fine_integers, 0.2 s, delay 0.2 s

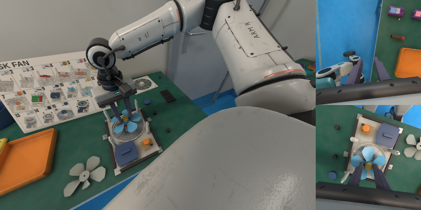R 426 -133 86, 0 0 -100, 12 99 0, 35. L 316 327 135, 0 0 -100, 100 1 0, 40. Base. Head -42 46. Camera 130 -54 445, 52 -46 -72, -67 -74 0
42646,-13337,8597,-1924,-31357,-11,3528,31588,32717,13490,-22099,-22237,4,3982,0,0,0,-7325,8028

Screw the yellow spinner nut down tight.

42693,-13270,8627,12267,-28923,-13,3528,31584,32724,13480,-22098,-22235,2,3982,24,5,5,-7305,8028
